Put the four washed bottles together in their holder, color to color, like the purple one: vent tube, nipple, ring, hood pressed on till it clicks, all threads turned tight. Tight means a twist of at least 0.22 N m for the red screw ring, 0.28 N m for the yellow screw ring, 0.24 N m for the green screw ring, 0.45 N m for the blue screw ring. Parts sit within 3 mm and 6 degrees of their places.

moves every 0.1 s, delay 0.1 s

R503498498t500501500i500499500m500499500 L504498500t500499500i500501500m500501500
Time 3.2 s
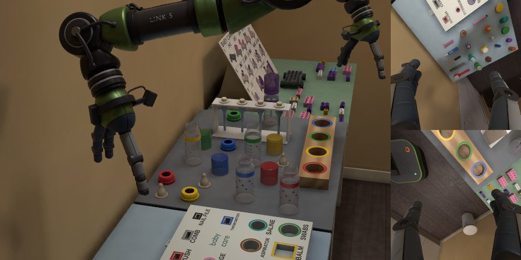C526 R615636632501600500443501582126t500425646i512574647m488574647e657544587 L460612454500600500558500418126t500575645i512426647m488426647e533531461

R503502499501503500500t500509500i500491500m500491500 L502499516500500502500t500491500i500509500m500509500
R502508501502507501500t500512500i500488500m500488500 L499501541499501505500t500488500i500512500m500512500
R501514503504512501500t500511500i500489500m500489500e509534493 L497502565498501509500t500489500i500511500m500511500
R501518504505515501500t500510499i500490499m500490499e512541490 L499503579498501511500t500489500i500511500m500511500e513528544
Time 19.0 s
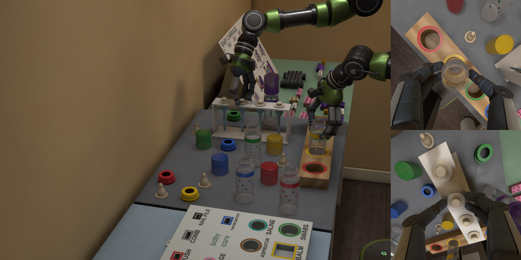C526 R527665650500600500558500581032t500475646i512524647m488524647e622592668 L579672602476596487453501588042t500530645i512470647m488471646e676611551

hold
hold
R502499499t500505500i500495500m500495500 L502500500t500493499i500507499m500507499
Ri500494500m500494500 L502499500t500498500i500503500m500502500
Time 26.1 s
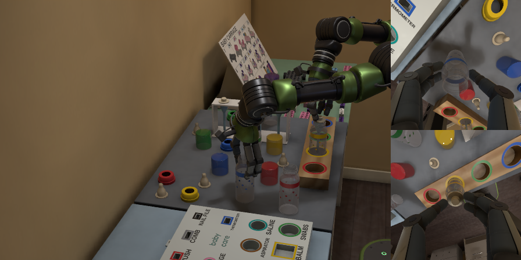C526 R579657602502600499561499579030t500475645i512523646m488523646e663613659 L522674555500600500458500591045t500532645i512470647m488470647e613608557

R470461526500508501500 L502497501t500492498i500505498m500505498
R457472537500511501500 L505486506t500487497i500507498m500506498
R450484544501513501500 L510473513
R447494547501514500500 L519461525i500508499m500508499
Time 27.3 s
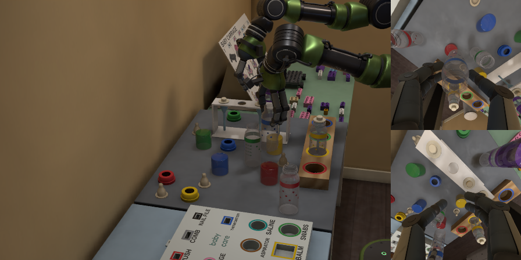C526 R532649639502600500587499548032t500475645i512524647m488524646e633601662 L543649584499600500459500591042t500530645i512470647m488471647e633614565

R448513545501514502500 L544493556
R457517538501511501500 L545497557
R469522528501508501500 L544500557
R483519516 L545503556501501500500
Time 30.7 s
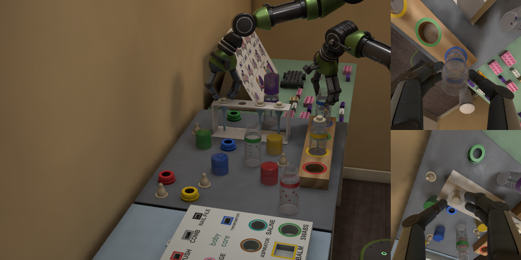C526 R512664654500600500595500532032t500475645i512524647m488524646e611581665 L592669648501600499461501592042t500530645i512470647m488471647e652616564

hold
hold
hold
hold
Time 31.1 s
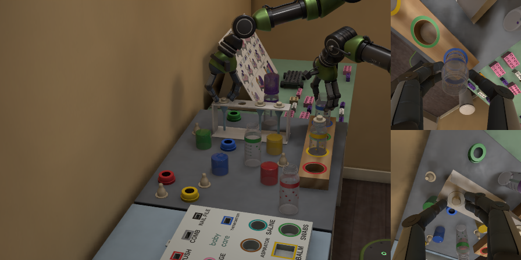C526 R512665654500600500595500532032t500475645i512524647m488524646e611581665 L592672648501600500461501592042t500530645i512470646m488471647e652616564

Rt500504500i500496500m500496500 L501500500t500493499i500507499m500507499
R502500501t500505500i500495500 L501499500t500498500i500502500m500502500
Rt500505500i500495500m500495500 L501498500t500501500i500499500m500499500
Rt500505500i500495500m500495500 L501496500t500502500i500498500m500498500
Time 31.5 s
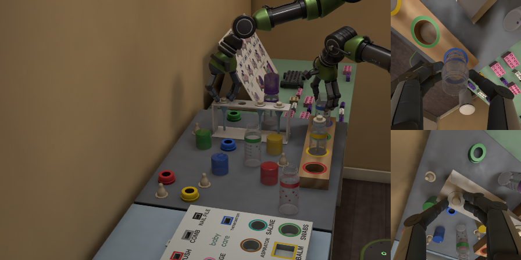C526 R512665654500600500595500532025t500479645i512520647m488521646e611581665 L592672648501600500461501592044t500531645i512470647m488470647e652616564

Rt500505500i500495500m500496500 L501482500t500503500i500497500m500497500
Rt500505500i500495500m500495500 L500465499t500504500i500496500m500496500
Rt500505500i500495500m500495500 L496448496t500505500i500496500m500495500
Rt500501500i500499500m500499500 L489440491
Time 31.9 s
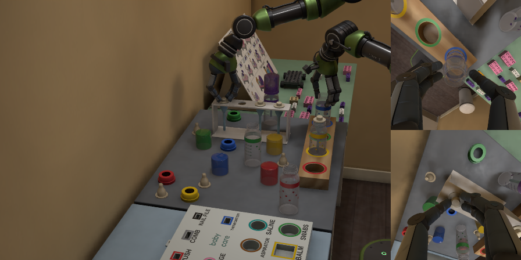C526 R512665654500600500595500532016t500483646i512517647m488517647e611581665 L592665648501600500461501592051t500535645i512466647m488467647e652616564

Rt500504498i500496498m500497499 L476446482499498500500i500498500
R502497500t500508496i500493497m500494497 L463458473499497500500
R501480500t500511495i500491496m500492496 L451478465499496500500t500500501
R501459500m500492497 L446493461500496500500
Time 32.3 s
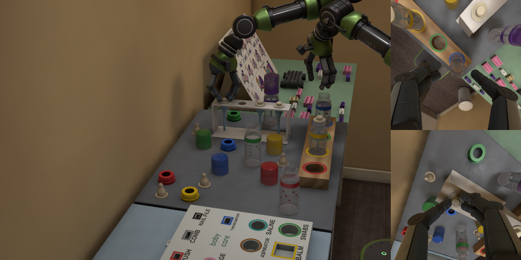C526 R513665654500600500595500532015t500484645i512516647m488517647e611581665 L584649642501600499459501591056t500537645i512464647m488464647e650616567

R501441499 L444503458500496500500
R503432499 L444507457500497501500
R503429499 L444507456500497501500
R506430500 L443506457500496501500
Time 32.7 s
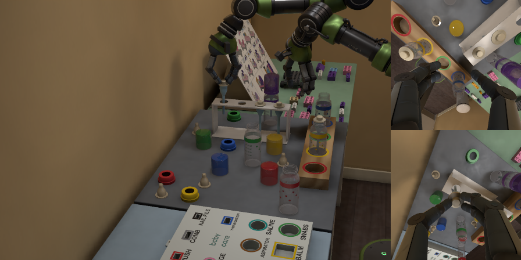C526 R513647654500600500595500532015t500484645i512517647m488517647e616586666 L565649628501600500456501590056t500537646i512464647m488464647e645616569

R515434500500499500500 L442505457500496501500
R528442499500497500500 L442505458500496501500
R545458497501496500500 L442505459500496501500
R559473496500495499500 L445507461
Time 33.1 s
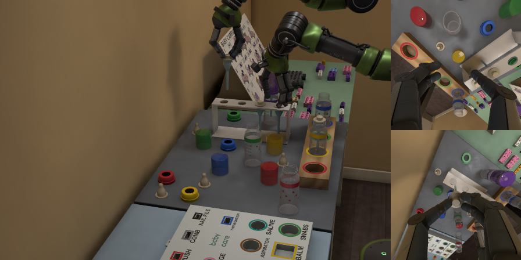C526 R517626654499600500594501533015t500484645i512517647m488517647e618589666 L546652614501600501452500588056t500537646i512464647m488464647e636615571

R568487496500494499500 L456514469500497501500
R571495496500494499500 L469522478
R572500496500493499500 L484519489
R572503496500494499500 L493511495
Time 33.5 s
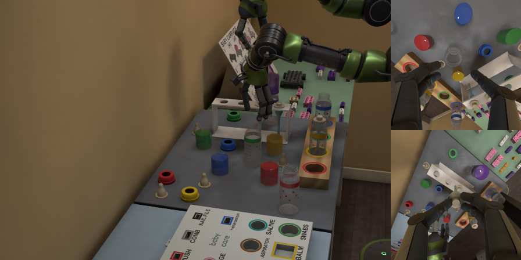C526 R538621653499600500592501539015t500484645i512517647m488517647e632600666 L532657604501600501449500586056t500537646i512464647m488464647e625612571

R572505496500494499500
R572506496500494499500
R571507495500493499500
R571507495500493499500
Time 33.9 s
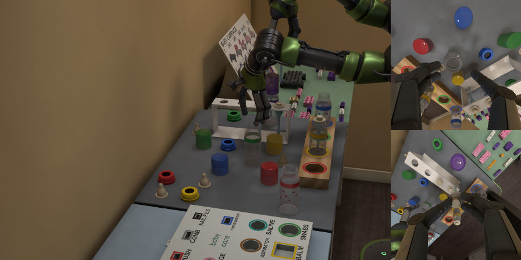C526 R561623652499600500589501545015t500484645i512517647m488517647e650609667 L531659603500600501449500586056t500537646i512464647m488464647e624612571

R571506495500493499500
R569507496500494499500
R557512497500495499500
R542517498
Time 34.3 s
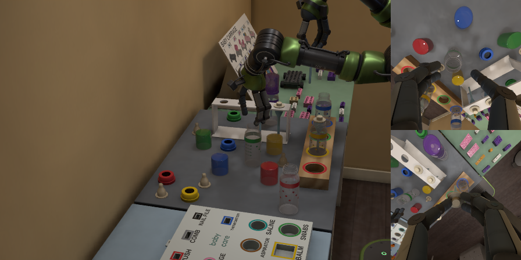C526 R584625650499600500586501552015t500484645i512517647m488517647e669615669 L531659603500600501449500586056t500537646i512464647m488464647e624612571

R524517499500498499500
R511513499
hold
R501504500
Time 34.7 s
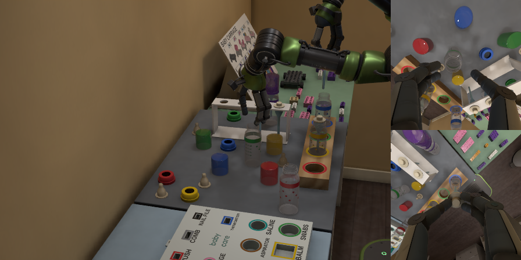C526 R592630650500600500584500554015t500484645i512517647m488517647e681616670 L531659603500600501449500586056t500537646i512464647m488464647e624612571

R501501500
hold
hold
R502504496 L502505498499500500500
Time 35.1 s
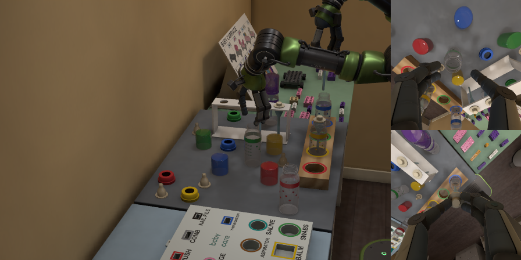C526 R592630650500600500584500554015t500484645i512517647m488517647e682616670 L531659603500600501449500586056t500537646i512464647m488464647e624612571

R503510493501500500500 L503513496
R503524493 L503523496
R503537495 L502530497
R502548498 L501533499500500501500
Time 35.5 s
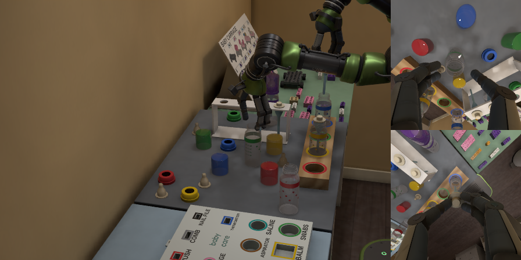C526 R592635648500600501584499554015t500484645i512517647m488517647e683616670 L531663602500600500449500586056t500537646i512464647m488464647e625612570

R502552500500500501500 L501532500
R501550501 L501523500
R501545501
R501535501
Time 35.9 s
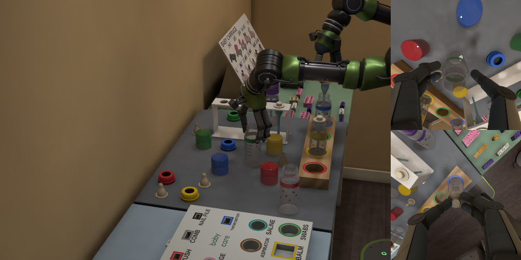C526 R592651648500600501584499554015t500484645i512517647m488517647e689616672 L531673602500600500449500586056t500537646i512464647m488464647e625612570

R501525500
R501514500
hold
hold
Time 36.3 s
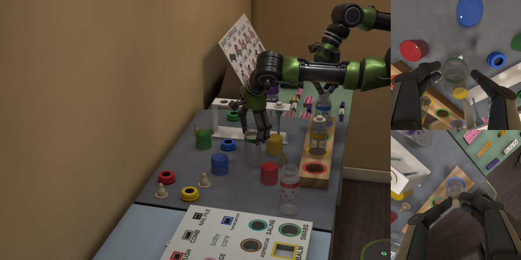C526 R592660648500600501584500554015t500484645i512517647m488517647e692616672 L531674602500600500449500586056t500537646i512464647m488464647e625612570

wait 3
R501499500t500508497i500492497m500493498 Lt500495500i500505500m500505500
R501497500t500501499i500498499m500499499
Rt500493501i500505500m500505500 L500499500t500495500i500505500m500505500
R501495500t500491501i500507500m500507500 Lt500494500i500505500m500505500
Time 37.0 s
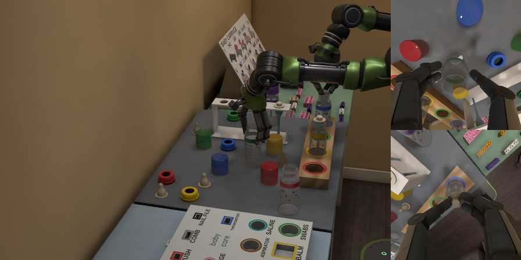C526 R592660648500600501584500554015t500484645i512516647m488517647e692616672 L531674602500600500449500586050t500534646i512467647m488467647e625612570

R501485500t500491501i500508500m500507500 Lt500494500i500505500m500506500
R498471500500499500500t500495500i500505500m500504500 Lt500499500i500501500
R487460499500497500500t500498500i500502500 Lt500496499i500503499m500502499
R473458499500494500500 L502497500t500492497i500506498m500505498
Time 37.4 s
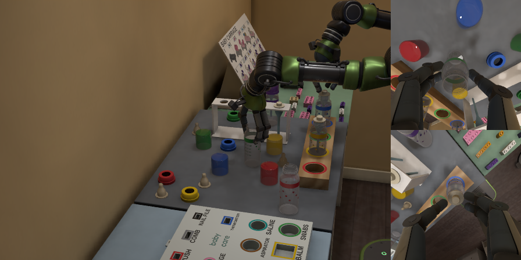C526 R592656648500600501584500554031t500475646i512524647m488524646e691616672 L531674602500600500449500586044t500531646i512469647m488470647e625612570

R457468499500491500500 L507486502t500487496i500509498m500508498
R445481500500488500500 L514473505
R439495500500487499500 L526461511i500509498m500509498
R437504500499486500500 L537455516t500490498i500510498
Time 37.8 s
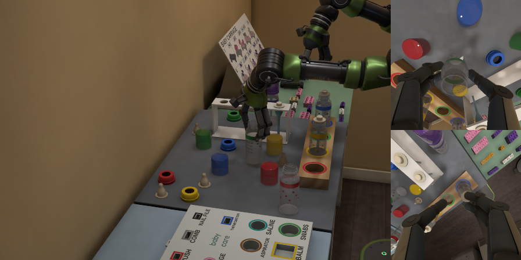C526 R580645648499600501579500561032t500475646i512524647m488524646e676616669 L533670602500600500449500586042t500529645i512470646m488470647e627613570

R438510500499486500500 L547456520500499500500
R439514500499487501500 L553461523
R439517500500487501500 L558474525
R441520500500488501500 L562486527500499499500
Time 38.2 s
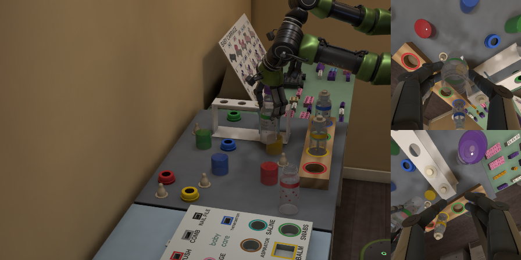C526 R560647647500600501569499573032t500475646i512524647m488524646e655611668 L545656609499600500449500586042t500529645i512470646m488471646e637615569

R452524501500490500500 L564498528500498499500
R467526501500493501500 L564504528
R483522500499496501500 L564507528
R494515500 L563509527501499500500
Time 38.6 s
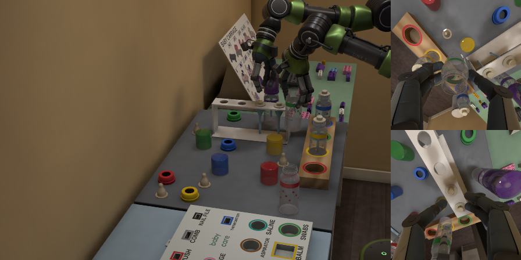C526 R542655647501600501559499580032t500475646i512524647m488524646e639604667 L565654618500600499447500585042t500529645i512470646m488471646e651616565

L553514522
R501503500 L539520516
L522519509
L510514504
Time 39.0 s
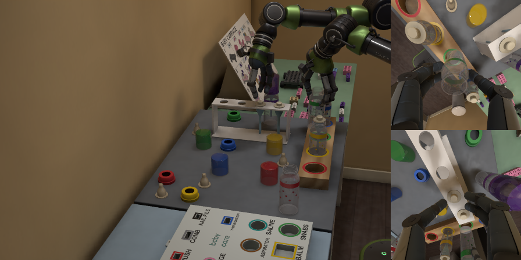C526 R541659647500600500558500581032t500475646i512524647m488524646e637603667 L583658626499600500446500584042t500529645i512470646m488471646e660615558

L503507502
hold
hold
hold
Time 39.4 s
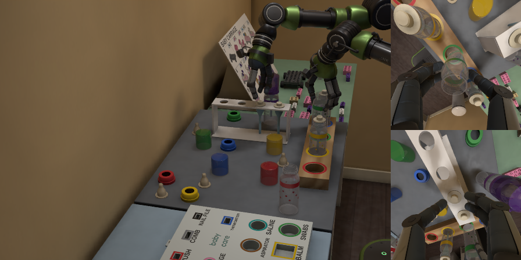C526 R540659647500600500558500581032t500475646i512524647m488524646e637603667 L585662627500600500446500584042t500529645i512470646m488471646e661615557

R502502497 L502503497499500500500
R502507495 L502509494498500500500
R502514494 L502519494
R502519496501500500500 L502526496498500500500
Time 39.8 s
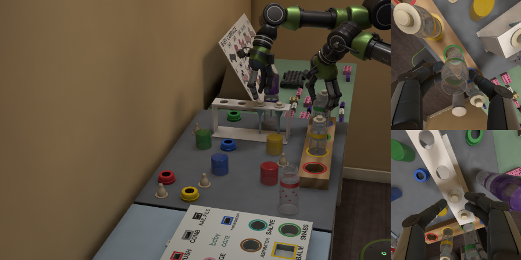C526 R541660647500600500558500581032t500475646i512524647m488524646e637604667 L586663626500600499446500584042t500529645i512470646m488471646e661615557

R501516498 L501526498
L501521499
L501513500
hold
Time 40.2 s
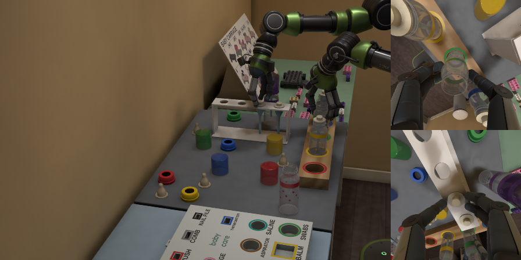C526 R541665645500600501558499581032t500475646i512524647m488524646e637603667 L586671625500600498446502584042t500529645i512470646m488471646e662615556

hold
hold
hold
hold
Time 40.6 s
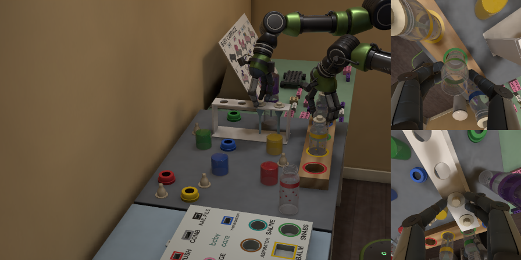C526 R541665645500600501558499581032t500475646i512524647m488524646e637603667 L586672625500600498446502584042t500529645i512470646m488471646e662615556

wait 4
Rt500505500i500495500m500495500 L501500500t500495499i500505499m500504499
L501498500t500499500i500501500m500501500
Rt500505500i500495500 Lt500502500i500499500m500499500
Rt500505500i500495500m500495500 L501496500t500503500i500497500m500497500
Rt500505500i500495500m500496500 L502484500t500504500i500496500m500496500
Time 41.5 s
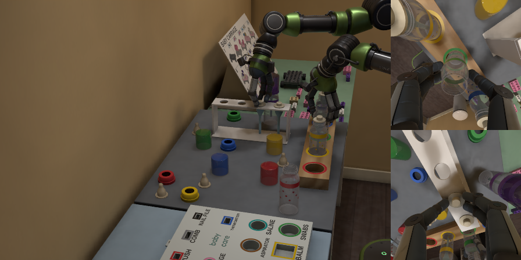C526 R541665646500600501558499581023t500479646i512520647m488520646e637603667 L586672625500600498446502584044t500531645i512469647m488470646e662615556

R501500500t500505500i500495500m500496500 L501468499t500506500i500495500m500495500
Rt500505500i500495500m500498500 L499451496m500496500
Rt500502499i500498499 L496442490500499500500i500498500
Rt500506497i500495498m500495498 L491442479500498500500
